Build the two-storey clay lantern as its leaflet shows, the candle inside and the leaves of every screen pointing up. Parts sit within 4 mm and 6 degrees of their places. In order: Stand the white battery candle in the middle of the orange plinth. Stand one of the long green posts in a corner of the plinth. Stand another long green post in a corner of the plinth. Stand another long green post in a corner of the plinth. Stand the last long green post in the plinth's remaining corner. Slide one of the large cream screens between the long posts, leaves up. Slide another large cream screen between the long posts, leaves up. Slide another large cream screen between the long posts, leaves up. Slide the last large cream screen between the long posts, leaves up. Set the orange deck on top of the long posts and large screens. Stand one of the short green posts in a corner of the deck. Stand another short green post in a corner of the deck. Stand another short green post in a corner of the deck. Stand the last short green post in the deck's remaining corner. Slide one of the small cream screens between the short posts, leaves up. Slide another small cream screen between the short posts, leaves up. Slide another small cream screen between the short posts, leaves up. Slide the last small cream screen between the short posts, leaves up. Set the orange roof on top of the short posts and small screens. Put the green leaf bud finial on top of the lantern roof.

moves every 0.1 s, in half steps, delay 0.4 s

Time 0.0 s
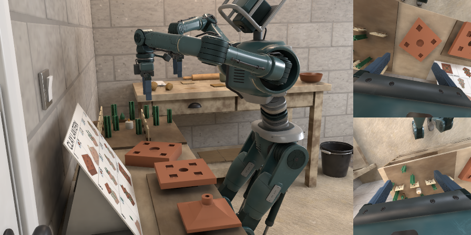C514 R500557676500600501516501401110e543495737 L471564575500600500517500401110e527519526

hold
B500500504
B501500515
B503501529
B505502544
B506502556
B506502565
B506503572
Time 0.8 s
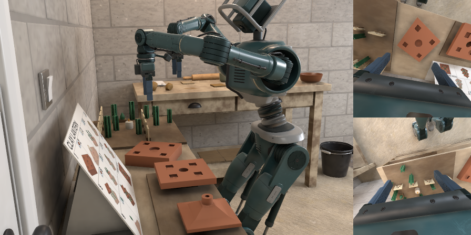C514 R499557673500600501519501402110e541495736 L472564572500600500519500402110e529519525

B507503575
B507503575
B507502572
B506502565
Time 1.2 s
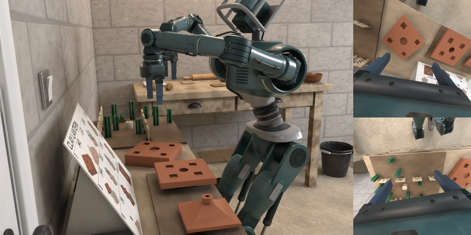C514 R490557655500600501535501406110e522495726 L480564551500600500536500407110e543519515

B505502555
B504502544
B502501530
B501500515
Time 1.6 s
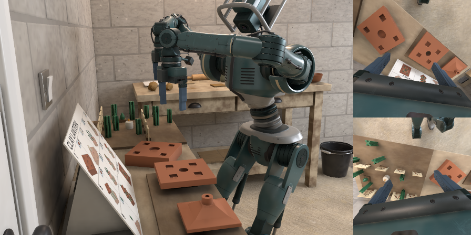C514 R483557631500600501555501416110e500495706 L497564527500600500555500416110e566519505

hold
hold
hold
hold
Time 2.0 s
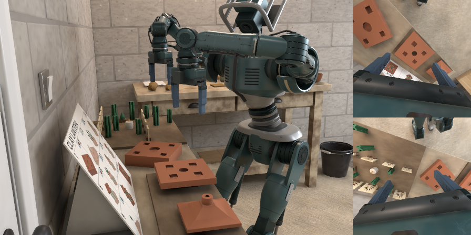C514 R482557617499600501564501423110e488495692 L508564515500600500564500423110e581519502

R491508511500500500460 L515500505
R480520523500502500460 L533500513
R464536541500504500460 L558500523
R450548555500504500460 L579500528
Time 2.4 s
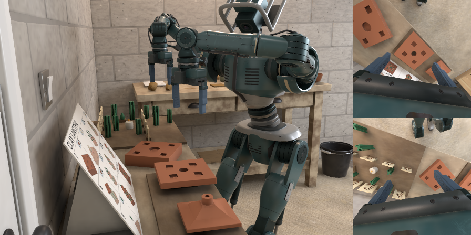C514 R482557617499600501564501423110e488495692 L508564515500600500564500423110e581519502

R441556566500504500500 L592500533
R438558569500506503500 L590500534
R436560569500506503500 L569500526
R434560570501506501500 L546500518e536496495
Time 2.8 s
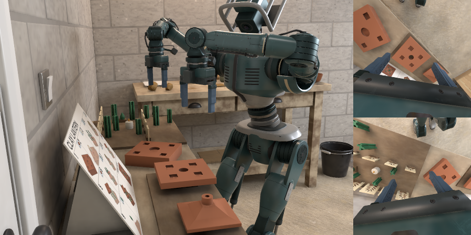C514 R477562624500600501563501422082e487500696 L516564519500600500564500423110e587519500

R435562572501506501500 L522500510
R437562570501506501500e508680517
R436564569501506501500e518642508
R437564573503506500500e528582510
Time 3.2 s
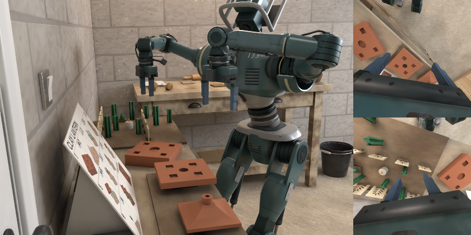C514 R464575638499600500560500420056e486519708 L533564525499600500564500423110e601520496

R440562573501506501500e530546516
R443560568501506501500e525536510
R452554554
R466542536501504501500
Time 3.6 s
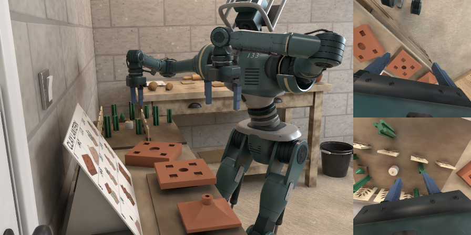C514 R451588652500600500557500417056e488552713 L534564526500600500564500423110e603519495

R482528522
R491518511
R496512504501500501500
R497508500
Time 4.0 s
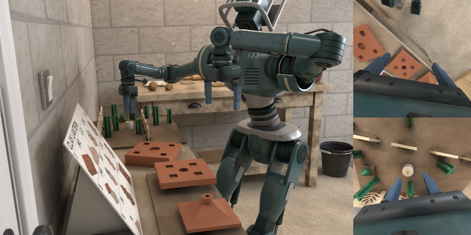C514 R440599664500600500554500416056e493560715 L534564526500600500564500423110e603519495

hold
R500500500
hold
hold
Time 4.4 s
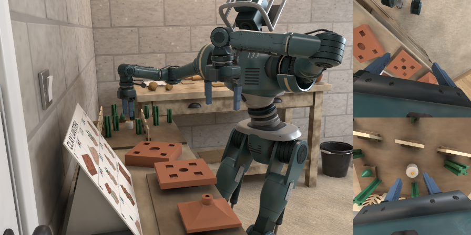C514 R439603667499600501553501415056e494562715 L535564526500600500564500423110e603519495

R503510500
R504522502
R504536502
R503544500
R500544500
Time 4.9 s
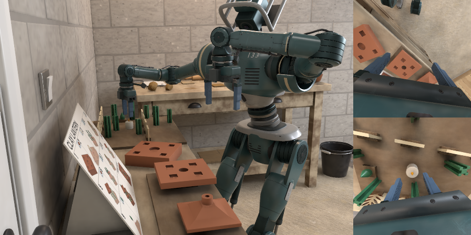C514 R438604666499600501553501415056e494562715 L535564526500600500564500423110e603519495

R500540500
R500526500
R500512500
hold
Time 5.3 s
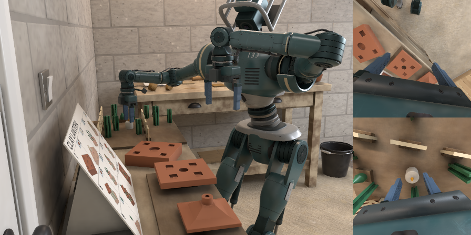C514 R439611667499600501553501415056e496565716 L535564526500600500564500423110e603519495

hold
R500500500500500500477
hold
hold
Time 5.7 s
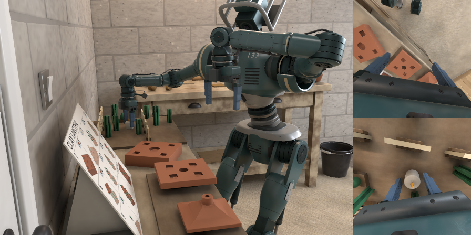C514 R439616667499600501553501415056e496566715 L535564526500600500564500423110e603519495

hold
hold
hold
R500500500500500500495
Re505524493
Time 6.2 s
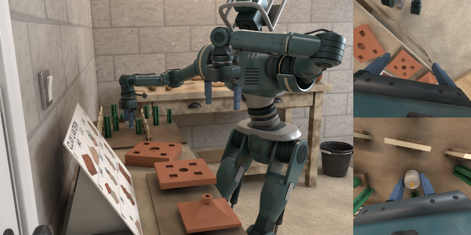C514 R439616667499600501553501415037e496566715 L535564526500600500564500423110e603519495

R499500501e510554481
Re511568471
Re510568464
Re509566459
Re508562455
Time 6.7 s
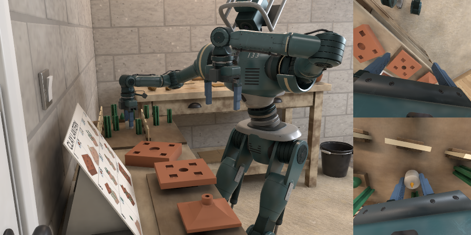C514 R439616667499600501553501415037e497568715 L535564526500600500564500423110e603519495

R500498500e507552456
R500484500e498518480
R502466496e488482508
R505440488e474446528
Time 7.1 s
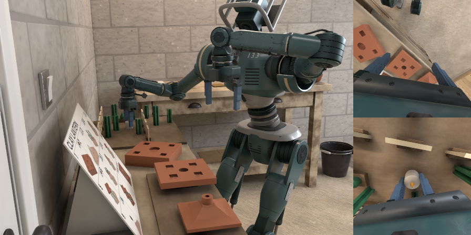C514 R439616667499600500553501415037e499582708 L535564526500600500564500423110e603519495

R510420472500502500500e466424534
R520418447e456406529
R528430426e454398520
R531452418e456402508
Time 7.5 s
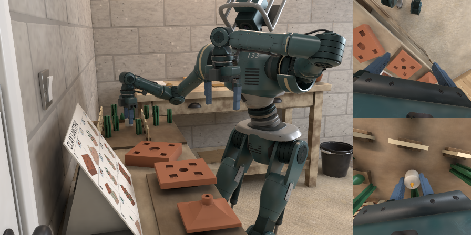C514 R439611666499600501553501415037e498586703 L534564526500600500564500423110e603519495

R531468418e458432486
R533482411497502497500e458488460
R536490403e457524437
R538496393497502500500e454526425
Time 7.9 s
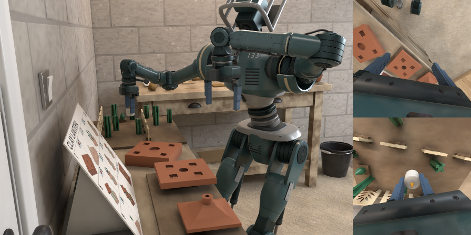C514 R444596655498600502552502415037e490568709 L535564526500600500564500423110e603519495

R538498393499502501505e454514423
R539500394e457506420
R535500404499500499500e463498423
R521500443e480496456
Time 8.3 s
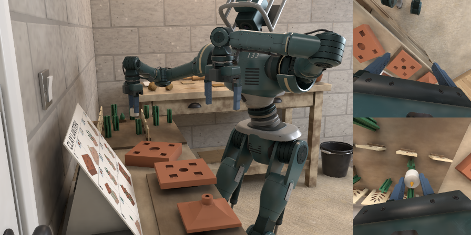C514 R451592636499600501551501414038e481562702 L534564526500600500564500423110e603519495

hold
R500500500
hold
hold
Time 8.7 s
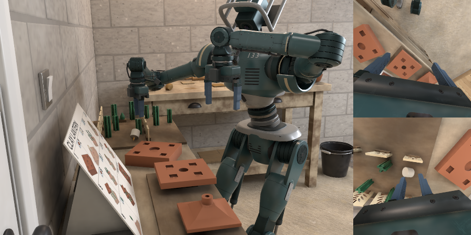C514 R458592615499600501551502414033e472564685 L535564525500600500564500423110e603519495

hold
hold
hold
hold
